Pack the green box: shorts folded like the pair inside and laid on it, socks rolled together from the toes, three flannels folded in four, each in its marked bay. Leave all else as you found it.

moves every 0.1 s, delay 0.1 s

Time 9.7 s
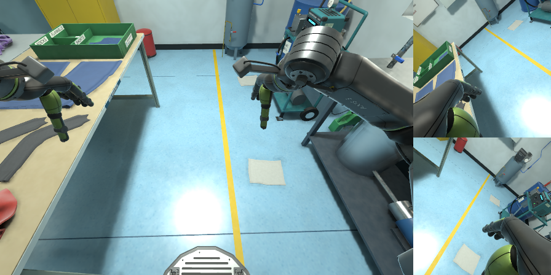C550 R537578342500600501500499600096t515488623i521606624m504606625r487607622l472604602e605561293 L423571325500600501499501400096t515512623i521394624m504394625r487393622l472396602e373566259 E500550

B554501500
B555501500
B557501500
B558501499
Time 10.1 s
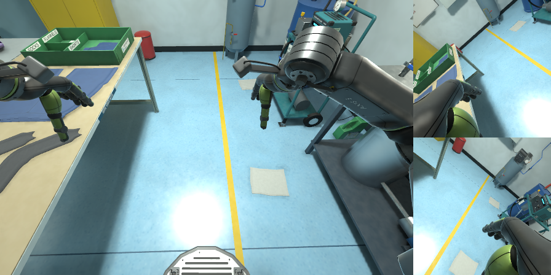C550 R537578342500600501500499600096t515488623i521606624m504606625r487607622l472604602e605561295 L423571325500600501499501400096t515512623i521394624m504394625r487393622l472396602e373566262 E500550

B560501499
B561501500
B562501500
B563501500
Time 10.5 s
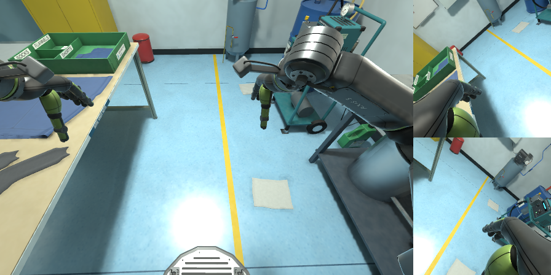C550 R537578342500600501500499600096t515488623i521606624m504606625r487607622l472604602e605561296 L423571325500600501499501400096t515512623i521394624m504394625r487393622l472396602e373566262 E500550

B564501499
B565501499
B566501499
B566501500
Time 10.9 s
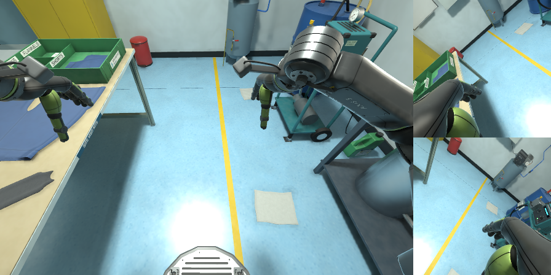C550 R537578342500600501500499600096t515488623i521606624m504606625r487607622l472604602e605561295 L423571325500600501499501400096t515512623i521394624m504394625r487393622l472396602e373566261 E500550

B566501500
B566501500
B566501500
B566501500
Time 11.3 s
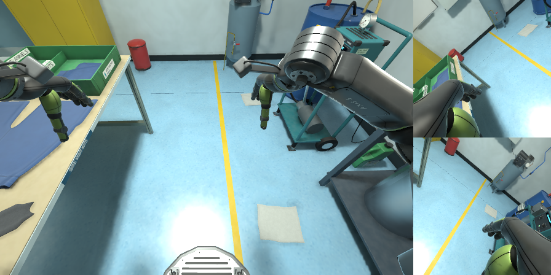C550 R537578342500600501500499600096t515488623i521606624m504606625r487607622l472604602e605561295 L423571325500600501499501400096t515512623i521394624m504394625r487393622l472396602e372566261 E500550

B566501499
B565501499
B564501500
B564501500
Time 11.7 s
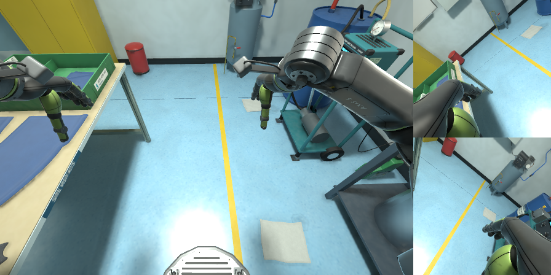C550 R537578342500600501500499600096t515488623i521606624m504606625r487607622l472604602e605561292 L423571325500600500499500400096t515512623i521394624m504394625r487393622l472396602e373566258 E500550

B563501500
B562501499
B561501499
B560501500
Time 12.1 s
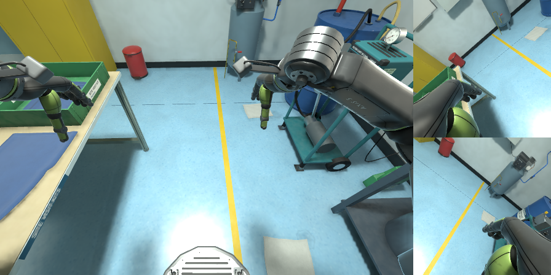C550 R537578342500600501500499600096t515488623i521606624m504606625r487607622l472604602e605561292 L423571325500600501499501400096t515512623i521394624m504394625r487393622l472396602e373566258 E500550

B558501500
B556501500
B554501499
B553501500
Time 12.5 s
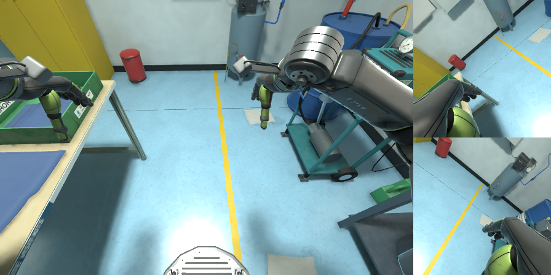C550 R537578342500600501500499600096t515488623i521606624m504606625r487607622l472604602e605561292 L423571325500600500499500400096t515512623i521394624m504394625r487393622l472396602e373566258 E500550

B551501500
B549501500
B547500499
B545500500
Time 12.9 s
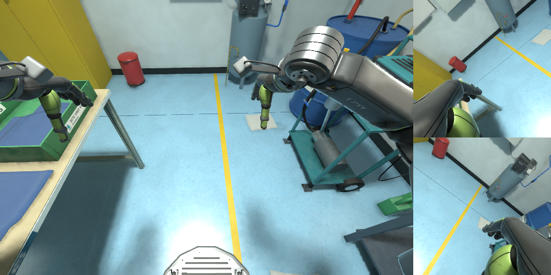C550 R537578342500600501501499600096t515488623i521606624m504606625r487607622l472604602e605561292 L423571325500600501499501400096t515512623i521394624m504394625r487393622l472396602e373566258 E500550

B542501500
B539501500
B537501499
B534500500
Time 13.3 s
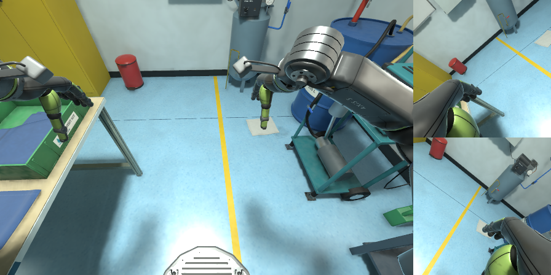C550 R537578341500600501500499600096t515488623i521606624m504606625r487607622l472604602e605561295 L423571324500600500499500400096t515512623i521394624m504394625r487393622l472396602e372566261 E500550

B531500500
B529500500
B526501500
B523501500
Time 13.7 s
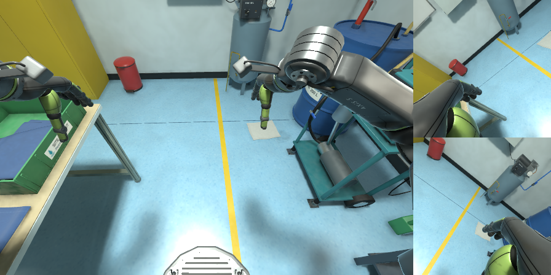C550 R537578341500600501500499600096t515488623i521606624m504606625r487607622l472604602e605561295 L423571324500600501499501400096t515512623i521394624m504394625r487393622l472396602e372566261 E500550

B520501500
B517500500
B514500500
B511500500
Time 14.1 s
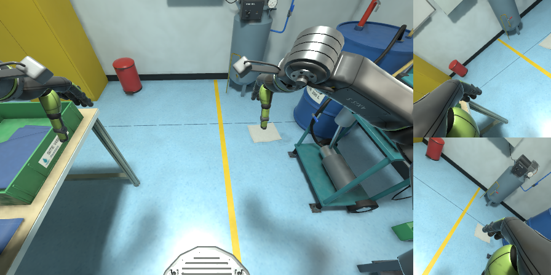C550 R538578341500600501500499600096t515488623i521606624m504606625r487607622l472604602e605561294 L423571324500600500499500400096t515512623i521394624m504394625r487393622l472396602e373566260 E500550

B508500500
B505500500
hold
B501500503
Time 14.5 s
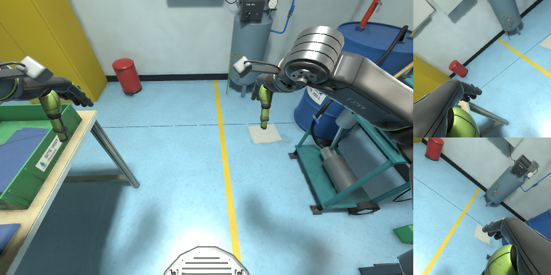C550 R537578341500600501500499600096t515488623i521606624m504606625r487607622l472604602e605561295 L423571324500600500499500400096t515512623i521394624m504394625r487393622l472396602e372566261 E500550

B502499510
B504497518
B506496524
B508496531
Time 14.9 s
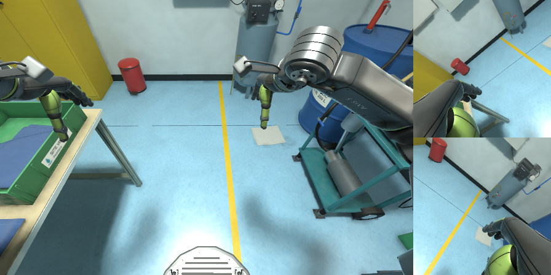C550 R538578342500600501500499600096t515488623i521606624m504606625r487607622l472604602e606561294 L423571325500600501499501400096t515512623i521394624m504394625r487393622l472396602e373566263 E500550

B510495537
B511494544
B513494549
B514493555
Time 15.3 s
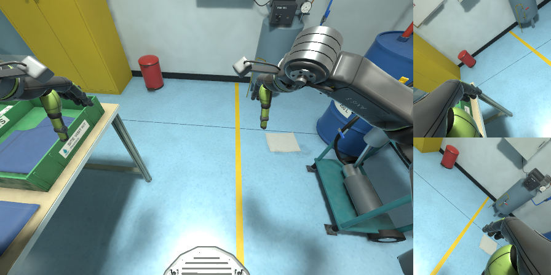C550 R537579342500600501500499600096t515488623i521606624m504606625r487607622l472604602e606561293 L423571325500600501499501400096t515512623i521394624m504394625r487393622l472396602e373566263 E500550

B515492560
B517492565
B518492569
B519491573
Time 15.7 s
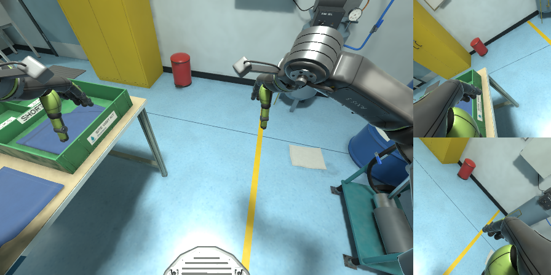C550 R537578342500600501500499600096t515488623i521606624m504606625r487607622l472604602e605561296 L423571325500600501499501400096t515512623i521394624m504394625r487393622l472396602e372566262 E500550

B520490577
B521490580
B521490582
B521490583
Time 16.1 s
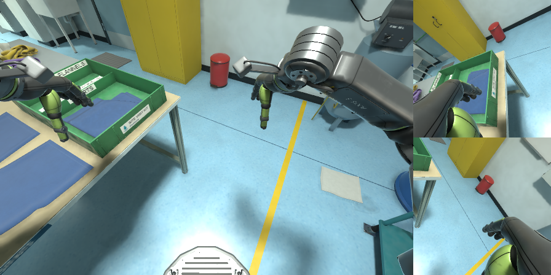C550 R537578342500600501500499600096t515488623i521606624m504606625r487607622l472604602e606561291 L423571325500600501499501400096t515512623i521394624m504394625r487393622l472396602e373566264 E500550

B522490584
B522490585
B522490586
B522490585
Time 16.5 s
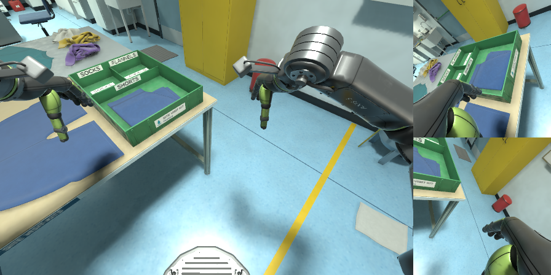C550 R537578342500600501500499600096t515488623i521606624m504606625r487607622l472604602e606561291 L423571325500600501499501400096t515512623i521394624m504394625r487393622l472396602e373566264 E500550

B522490583
B521490582
B521490580
B520490577
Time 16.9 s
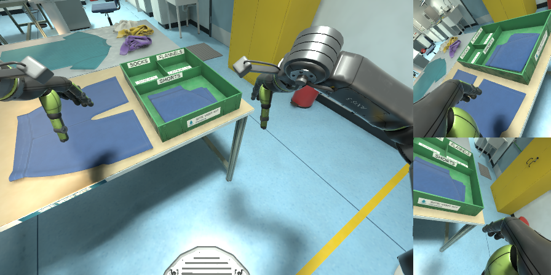C550 R537578342500600501500499600096t515488623i521606624m504606625r487607622l472604602e606561291 L423571325500600501499501400096t515512623i521394624m504394625r487393622l472396602e373566264 E500550

B519491573
B518492570
B517492566
B515492561
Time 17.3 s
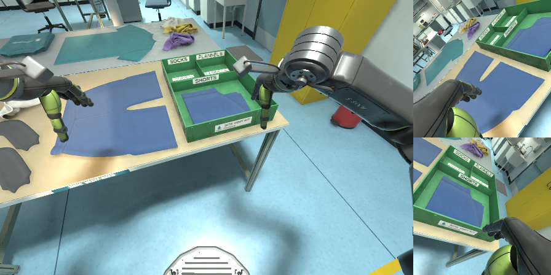C550 R537578342500600501500499600096t515488623i521606624m504606625r487607622l472604602e606561292 L423571325500600501499501400096t515512623i521394624m504394625r487393622l472396602e373566263 E500550

B514493555
B513494550
B511494544
B510495538
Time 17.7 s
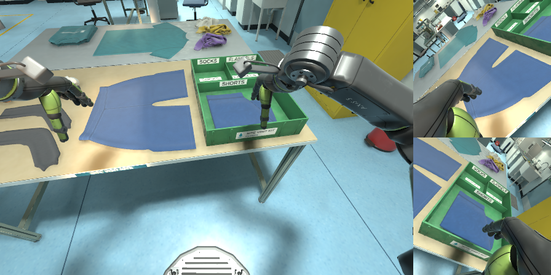C550 R537578342500600501500499600096t515488623i521606624m504606625r487607622l472604602e606561293 L423571325500600501499501400096t515512623i521394624m504394625r487393622l472396602e373566263 E500550

B508496532
B506497525
B504497518
B503498511
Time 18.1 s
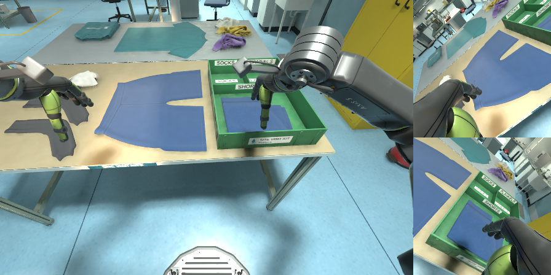C550 R537578342500600501500499600096t515488623i521606624m504606625r487607622l472604602e605561294 L423571325500600501499501400096t515512623i521394624m504394625r487393622l472396602e373566261 E500550

hold
hold
hold
hold
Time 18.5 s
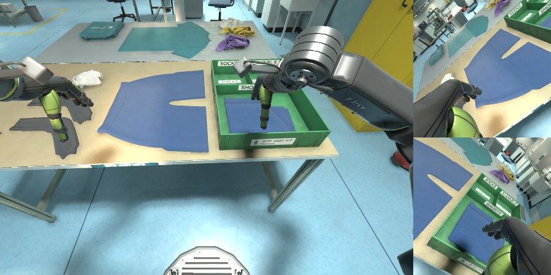C550 R537578342500600501500499600096t515488623i521606624m504606625r487607622l472604602e605561295 L423571325500600501499501400096t515512623i521394624m504394625r487393622l472396602e372566261 E500550

B500503500
B502511501
B504522502
B505533503
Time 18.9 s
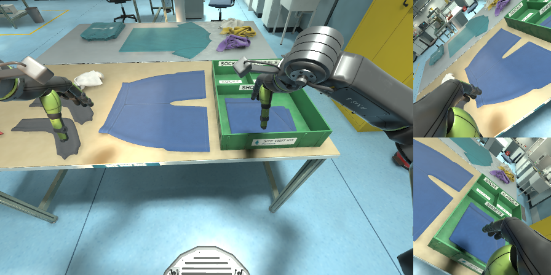C550 R537578342500600501500499600096t515488623i521606624m504606625r487607622l472604602e603561296 L423570325500600501499501400096t515512623i521394624m504394625r487393622l472396602e371566262 E500550

B507543504
B508551505
B509555505
B509557505
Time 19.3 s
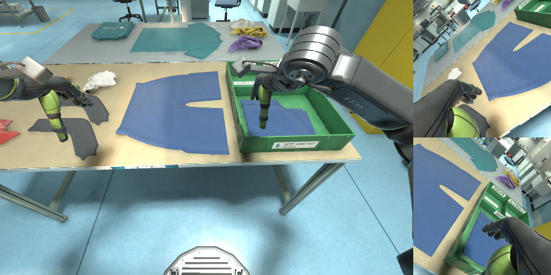C550 R537578342500600501500499600096t515488623i521606624m504606625r487607622l472604602e607561295 L422571325500600500499500400096t515512623i521394624m504394625r487393622l472396602e375566261 E500550

B509557505
B508554505
B507548505
B506540504
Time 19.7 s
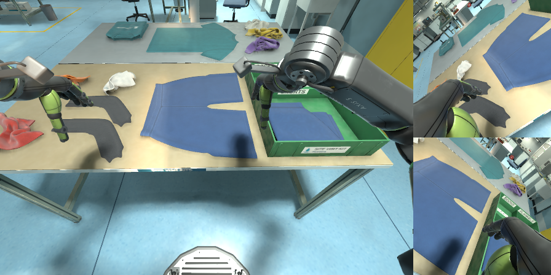C550 R538578342500600501500499600096t515488623i521606624m504606625r487607622l472604602e608561294 L423571325501600501499501400096t515512623i521394624m504394625r487393622l472396602e376566261 E500550

B505531503
B504520501
hold
hold
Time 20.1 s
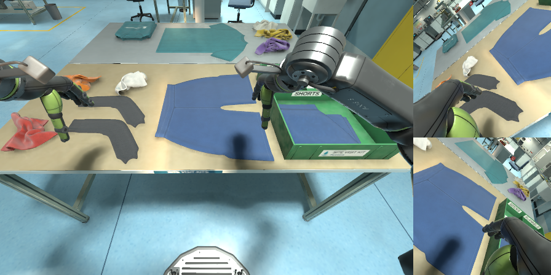C550 R539578342500600501501499600096t515488623i521606624m504606625r487607622l472604602e607561295 L424571325501600501499501400096t515512623i521394624m504394625r487393622l472396602e374566262 E500550

hold
hold
hold
hold
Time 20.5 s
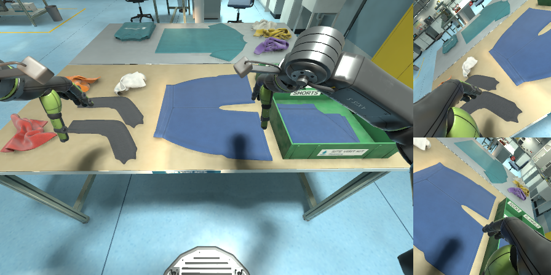C550 R537578342500600501500499600096t515488623i521606624m504606625r487607622l472604602e604561295 L423570325500600501499501400096t515512623i521394624m504394625r487393622l472396602e372566262 E500550

hold
hold
hold
L502499499
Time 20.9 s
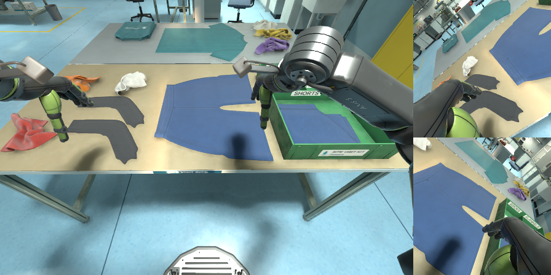C550 R537578342500600501500499600096t515488623i521606624m504606625r487607622l472604602e605561295 L423571325500600500499500400096t515512623i521394624m504394625r487393622l472396602e373566261 E500550

R501504499e500505500 L501504499e500505500
R500513499e500514500 L500512499e500514500
R500521499e500521500 L500520498e500520499
R501524499e500523499 L500524499e499522498
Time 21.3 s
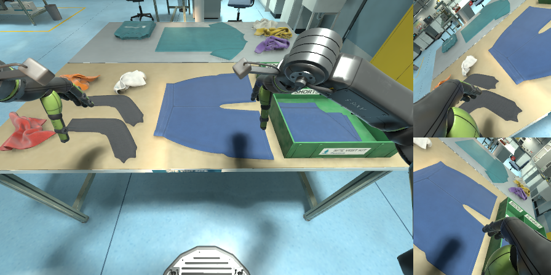C550 R537579342500600501500499600096t515488623i521606624m504606625r487607622l472604602e605560295 L423571325500600501499501400096t515512623i521394624m504394625r487393622l472396602e372565261 E500550

R501524499e501523499 L501524499e499522498
R501521499e500522500 L501521499e500522500
R501515499e499519501 L501514499e501521504
Re499511502 L500506499e502512504
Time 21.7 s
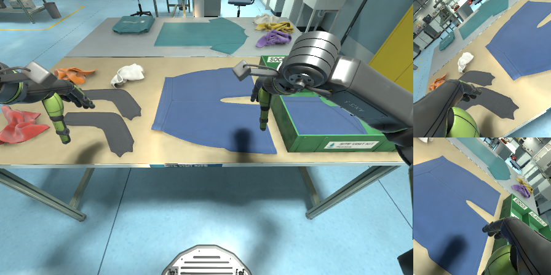C550 R537580342500600501500499600096t515488623i521606624m504606625r487607622l472604602e605562295 L423572325500600500499500400096t515512623i521394624m504394625r487393622l472396602e372566260 E500550

hold
L501498499
hold
hold
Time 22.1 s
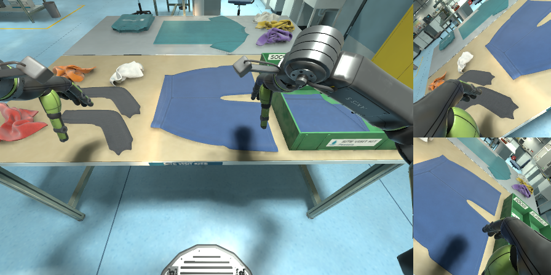C550 R537578342500600501500499600096t515488623i521606624m504606625r487607622l472604602e605561295 L423571325500600501499501400096t515512623i521394624m504394625r487393622l472396602e372566261 E500550

R500505500501500500500r500497500l500498501 L507506508501501500500r500503500l500502501
R499511501t500508502i500496501m500498500r500494500l500496502 L514513518501502500500t500492502i500504501m500502500r500506500l500504502
R500514502502500500500t500504501m500495500r500496500l500498501 L517517522502502500500t500496501m500505500r500504500l500502501
R500513502t500505501i500493501m500495500r500495500l500499501 L517516522502502500500t500495501i500507501m500505500r500505500l500501501
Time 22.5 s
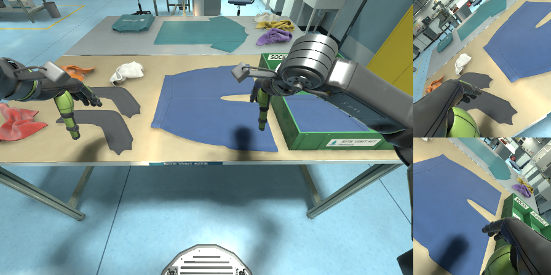C550 R537581342500600502500498600096t515490624i521604625m504606625r488603622l472602603e605562295 L426574329501600501498501400096t515510624i521396625m504394625r488397622l472398603e375568265 E500550

R500512501502500500500t500503500m500495500 L517516521502502500500t500497500m500505500r500504500
R499512501502500500500t500505500i500495500m500495500r500495500l500495503 L516515520503502500500t500495500i500505500m500505500r500505500l500505503
R499512502502500500500t500504500i500497500m500495500r500496500l500498501 L516516520503502500500t500496500i500503500m500505500r500504500l500502501
R499512502502500500500t500504500i500496500m500495500r500495500l500497501 L516516521502502500500t500496500i500504500m500505500r500505500l500503501
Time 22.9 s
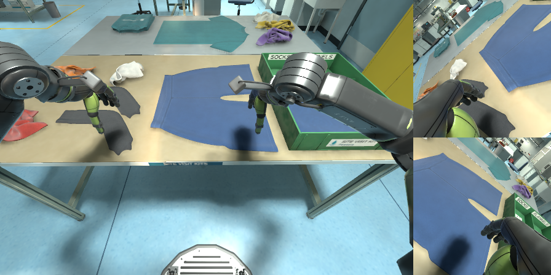C550 R537587344500600505500495600085t515497625i521596626m504598625r488597622l472599605e605565294 L433582340501600504494505400085t515503625i521404626m504402625r488403622l472401605e380574272 E500550

R499513502502500501500t500504500i500496500m500495500r500496500l500498501 L516516522502502500500t500496500i500504500m500505500r500504500l500502501
R500513502502500501500t500504500i500499500m500499500r500495500l501494503 L516516521502502500500t500494500i500502500m500502500r500505500l501506503
R500513502502500500500t500517500i500492500m500496500r500496500l501494503 L516516521502503500500t500482500i500508500m500505500r500504500l501506503
R499512502502500500500t500504500i500496500m500495500r500495500l500496502 L516516521503503500500t500496500i500504500m500505500r500505500l500504502
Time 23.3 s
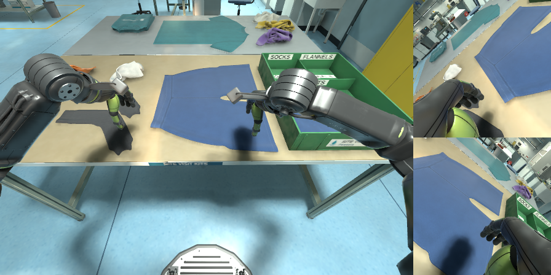C550 R536593345500600507500493600075t515502625i521593626m504594625r488591622l472594607e606568292 L440589349501600506491507401074t515497625i521408626m504407625r488409622l472406607e385579278 E500550

R498512501502500500500t500503500i500497500r500496500l500496501 L516516521503502500500t500499500i500504500m500505500r500504500l500504501
R499512501502500500500t500500499i500496500m500495500r500495500l500495501 L516516521502502500500t500501500i500504500m500505500r500505500l500505501
R499512502502500500500i500496500m500495500r500496500l500495500 L516516521502502500500m500505500r500504500l500505500
R499512502502500500500t500503500m500495500r500495500l500495500 L516515521503502500500t500497500i500504500m500505500r500505500l500505500
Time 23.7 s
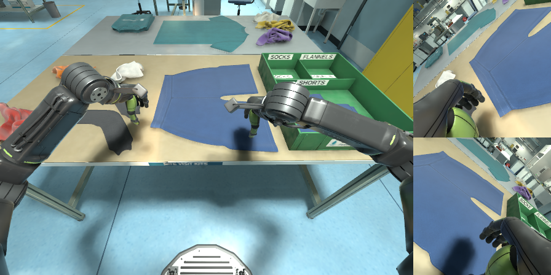C550 R535598346500600510500490600064t515509625i521587626m504588625r488586622l473588609e606571292 L446596358502600509488509401063t515492625i521414626m504413625r488414621l473412609e392584283 E500550

R499513502t500504500i500496500m500495500r500495500l500496500 L516515521503502500500i500504500m500505500r500505500l500504500
R499512502502500500500t500505500i500496500m500495500r500495500l500494500 L516516521502502500500t500497500i500505500m500505500r500505500l500506500
R499512502502500500500i500496500m500495500r500496500l500496500 L516516521502502500500t500497500i500505500m500505500r500504500l500504500
R499511501502500500500t500503500i500495500m500495500r500497500 L514515519502502500500t500497500i500504500m500504500r500503500
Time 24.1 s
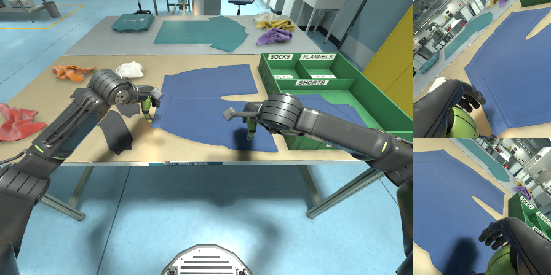C550 R535604348500599513500487599051t515514624i521581626m504581625r488580622l473581609e606574291 L454604369502599512484512402053t515488625i521420626m504420625r488420622l473419609e399588287 E500550

R499507500t500509499i500495499m500498499 L509508511t500496500
Rt500501500i500498500m500498500 L503502503t500492499i500505499m500502499
Rt500510499i500494499m500496500 Lt500498500i500500499m500501500
Rt500497500i500501500m500499500 L500499498501500500500i500499500
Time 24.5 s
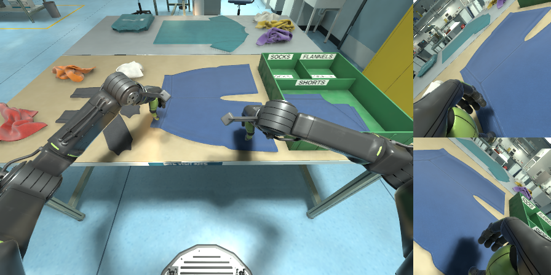C550 R534607348500599514500486599042t515519624i521576625m504577625r488577622l472580609e605576290 L457607373502599513483513402042t515482624i521425625m504423625r488423622l472420609e403589289 E500550

L500499499
Rt500494501 Lt500501500
hold
L500498499
R501498499 L500497498
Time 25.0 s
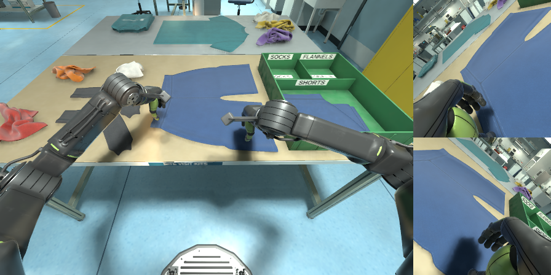C550 R534607348500599514500486599045t515517624i521577625m504576625r488577622l472580609e606576290 L457607373502599514483514402045t515483625i521423625m504424625r488423622l472420609e403589289 E500550

hold
R500498499
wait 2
R500505499499500500500 L504505497499502500500
R500511499 L509511495498504500500
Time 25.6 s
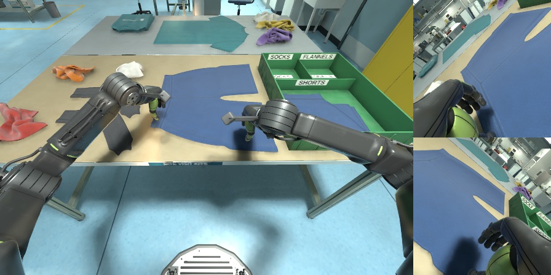C550 R535607348500599514500486599045t515516625i521577625m504577625r488577622l472580609e606576290 L457607373502599514483514402045t515483625i521423625m504424625r488423622l472420609e403589289 E500550

R500513499498500500500 L511513494498505500500
R500513499497500500500 L511513494498505500500
R500513498 L511513494498505501500
R500513498498500500500 L512513494498505501500
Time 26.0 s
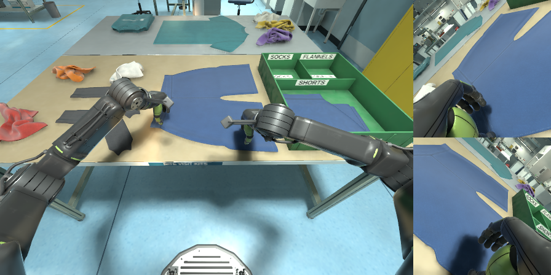C550 R534611348500599511500489599045t515516625i521577625m504577625r488577622l472580609e605577289 L460611372503599511477511403045t515483625i521423625m504424625r488423622l472420609e404591289 E500550

R501513499498500500500 L511512494498504501500
R500512499498500500500 L510512495498504500500
R500507499 L506507497
L502502498499501500500
